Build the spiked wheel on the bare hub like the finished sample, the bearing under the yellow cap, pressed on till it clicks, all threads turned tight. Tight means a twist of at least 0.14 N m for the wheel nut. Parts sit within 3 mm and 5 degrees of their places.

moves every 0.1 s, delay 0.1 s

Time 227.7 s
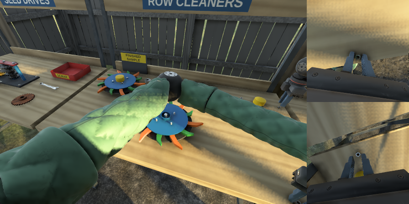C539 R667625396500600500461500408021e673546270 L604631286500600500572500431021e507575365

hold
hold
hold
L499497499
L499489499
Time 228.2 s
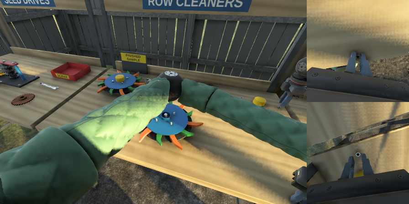C539 R667625396500600500461500408021e673546270 L604631286500600501573501431012e507575365

L497478501500498500500
L486469508500492500500e488487509
L474466516500487500500e476484516
L465469524500485500500
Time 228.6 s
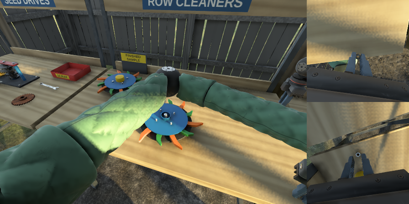C539 R667625396500600500461500408021e672546270 L600622288500600501578501437012e505571367

L459476528499484500500
L456483530500484500500
L456488529500485500500
L455492530500484501500
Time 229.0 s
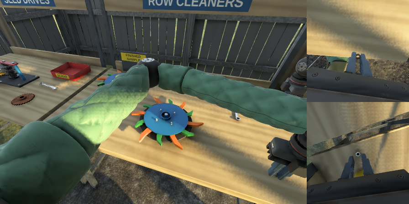C539 R667624396500600500461500408021e673546270 L583612300501600500590500457012e487566376

L454495530500484501500
L454497531500484500500
L454498531500484500500e441500512
L455499530500485501500e444501508
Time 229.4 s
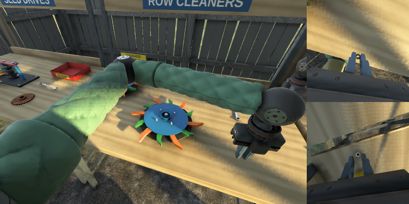C539 R667624396500600500461500408021e673546270 L566611312500600500597500478012e463567384

L454498531500484501500e440504506
L454499531500484500500e438504503
L455499531500485500500e439502500
L454498532500484500500
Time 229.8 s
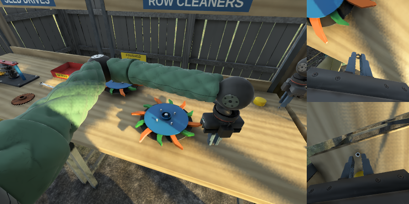C539 R667625395500600500461500408021e674546270 L544611328500600500600500504012e437566386

L454499531500484500500
L454499531501484501500
L454499531501484501500
L454499531500484500500
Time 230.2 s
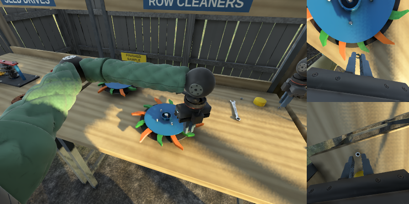C539 R668625395500600500461500408021e674546270 L528611340500600500597500525012e411567384

L454499531500484500500
L455498530500485500500e447499480
L457498529500486500500e451497480
Re495504509 L467500522500489500500e464499483
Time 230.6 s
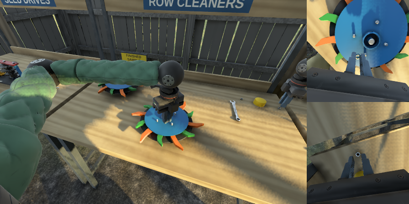C539 R668625395500600500461500408021e674547270 L506611355500600500587500549012e385567376

L479502514500492501500
L490500507501496501500
hold
hold
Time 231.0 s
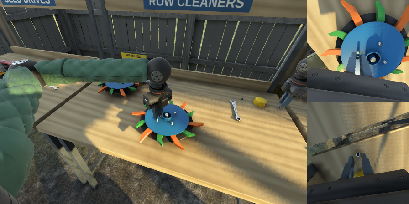C539 R668625395500600500461500408021e674546270 L498612361500600500582500558012e374566371

hold
R499502498500501500500 L499503499
R499507498500502500500 L499508499
R499510499500502500500 L499510500
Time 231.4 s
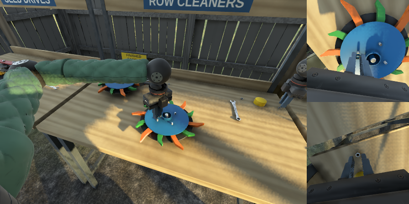C539 R668625395500600500461500408021e674546270 L498612361500600500582500558012e373566371

R498511500 L500509500
R498508499 L499507499
R499504499 L499504499
hold
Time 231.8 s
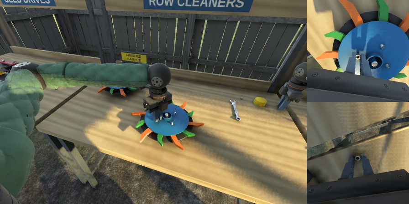C539 R668631395500600500459500409021e674548270 L498617361500600500582500558012e373568370

hold
hold
L499499499500522499500
L499499499500545499500e501500500
L499499499500554500500
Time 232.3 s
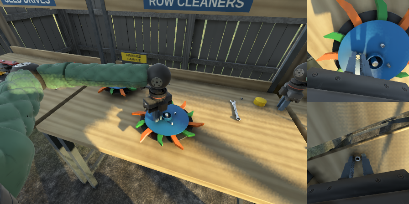C539 R668631395500600500459500409021e674548270 L499617361500600500588500547012e373569370

L499499499500554500500
R499499499 L499499499500553500500e502500501
L499499499500554500500
L499499499500554500500
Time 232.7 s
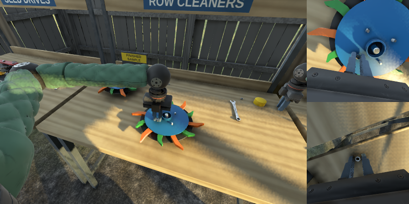C539 R668631395500600500459500409021e674549270 L499617361500600500595500468012e373568370

L499499499500554500500e504498502
Re496505508 L499499499500554500500
L499499499500555500500
L499499499500554500500
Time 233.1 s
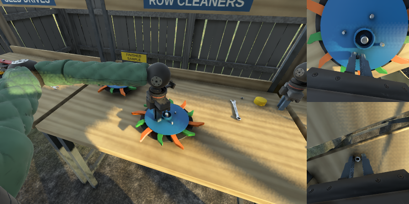C539 R668631395500600500459500409021e674548270 L499616361500600500542500409012e373565370

L499499499500555500500
L499499499500553500500
L499499499500554500500e504498502
Re496503509 L499499499501554500500
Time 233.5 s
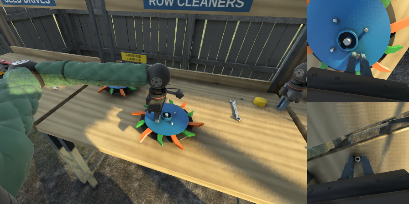C539 R668631395500600500459500409021e674548270 L499617361500600500463500407012e373566370

L499499499501555500500
L499499499500555500500
L499499499500553500500
L499499499500554500500
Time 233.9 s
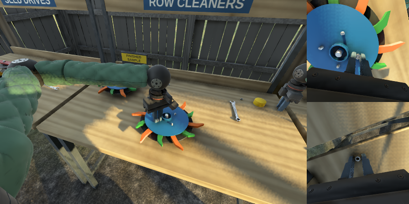C539 R668632395500600500459500409021e674549270 L499618361500600500407500464012e373565371

L499499499500554500500
L499499499500554500500
L499499499500554500500e502499502
Re496503509 L499499499500554500500
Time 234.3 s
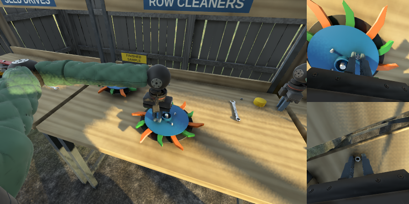C539 R668632395500600500459500409021e674549270 L499618361500600500406500533012e373565370

L499499499500551500500e502501501
L499499499500538500500
L499499499500524500510
L499499499500511500507
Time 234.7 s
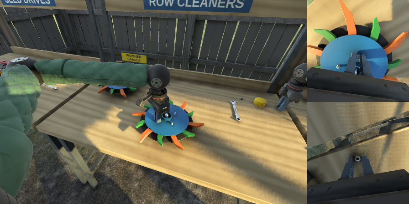C539 R668631395500600500459500409021e674548270 L499617361500600500460500592012e373563371

hold
hold
L499498500500496500500
L499498500500476500500
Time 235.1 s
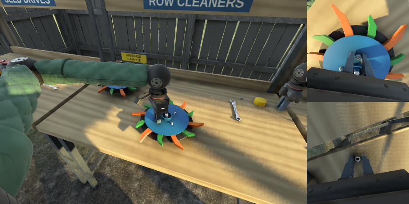C539 R668631395500600500459500409021e674548270 L498617361500600500469500595019e373563370

L499499499500456499500e501503500
L499499499500446499500
L499499499500445500500
L499500499500445500500e504504502
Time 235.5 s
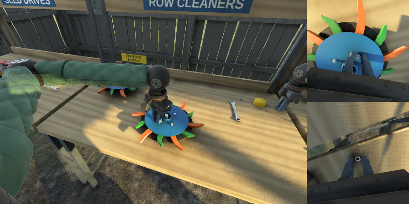C539 R668632395500600500459500409021e674549270 L499618361500600500431500572019e373565370

L499499500500444500500
L499498499500445500500
L499498499500445500500e502503501
L499499499500444500500
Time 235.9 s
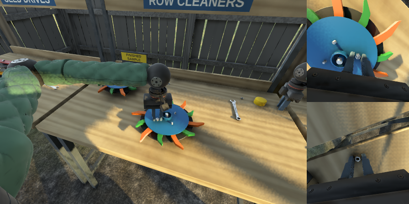C539 R668631395500600500459500409021e674548270 L499617361500600500401500487019e373565370

L499499499500446500500e503501502
Re496506508 L499500499500445500500
L499498500500444500500
L499498500500444500500
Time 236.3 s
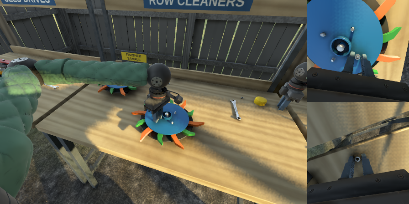C539 R668630395500600500459500409021e674548270 L499616361500600500443500418019e373564371

L499500499500444500500
L499499499500445499500
L499499499500444499500
L499499499500445500500e502504501
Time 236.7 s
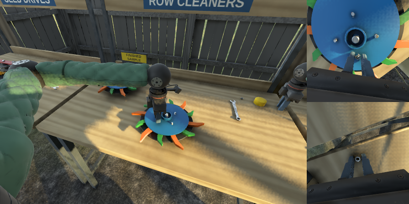C539 R668631395500600500459500409021e674548270 L499617361500600500513500401019e373566370

L499499499500444500500
L499499499500444500500e502503501
L498499499500445500500
L499498500500445500500e502504501
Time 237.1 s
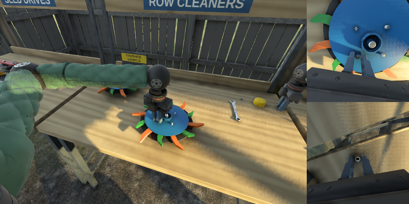C539 R668632395500600500459500409021e674548270 L499618361500600500588500452019e373568370

L499499499500445500500
L499499499500444500500e501504501
L499499499500449499500
L499498500500467499500
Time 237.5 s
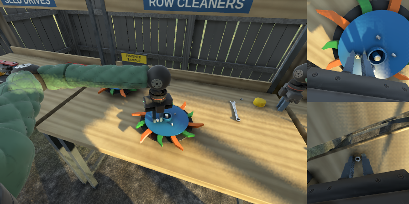C539 R668632395500600500459500409021e674549270 L499618361500600500595500531019e373569370

L499499499500489500500
L499499499
hold
L499499500500500500481
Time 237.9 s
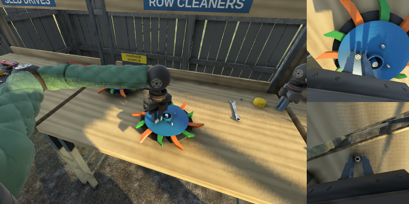C539 R668632395500600500459500409021e674549270 L499618361500600500581500558019e373570370

hold
hold
hold
hold
hold
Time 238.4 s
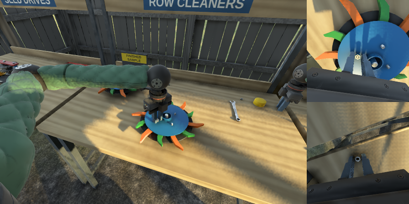C539 R668632395500600500459500409021e674549270 L499618361500600500581500558019e373570370

hold
hold
L499499499500504500500
L499499499500523500500
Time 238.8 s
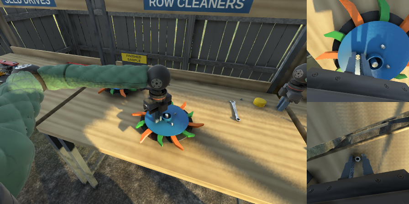C539 R668632395500600500459500409021e674549270 L499618361500600500581500558012e373570370

L499499499500543500500
L499499499500552500500e501500501
L499499499500553500500
L499499499500554500500
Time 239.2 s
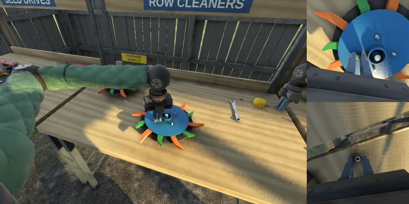C539 R668632395500600500459500409021e674549270 L499618361500600500600500508012e373570370

L499499499500555500500e503497502
L499499499500554500500
L499499499500554500500
L499499499500555500500
